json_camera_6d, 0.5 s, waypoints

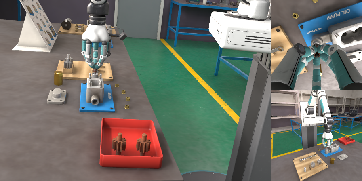R -151 -99 1199, -9 93 35, -90 7 -43, 10, tips 0 -13 147, 13 -4 147, 9 11 146, -8 10 147, -13 -4 146. Camera 441, 9 -93 -35
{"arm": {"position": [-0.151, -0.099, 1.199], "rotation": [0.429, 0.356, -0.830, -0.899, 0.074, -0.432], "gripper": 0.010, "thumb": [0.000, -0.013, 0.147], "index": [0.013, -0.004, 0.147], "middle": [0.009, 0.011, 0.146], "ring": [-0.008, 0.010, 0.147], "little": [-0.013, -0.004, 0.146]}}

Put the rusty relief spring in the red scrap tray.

{"arm": {"position": [-0.148, -0.129, 1.188], "rotation": [0.429, 0.355, -0.831, -0.899, 0.076, -0.432], "gripper": 0.000, "thumb": [0.000, -0.004, 0.142], "index": [0.000, -0.001, 0.140], "middle": [0.001, 0.002, 0.140], "ring": [0.001, -0.001, 0.139], "little": [-0.002, -0.001, 0.139]}}
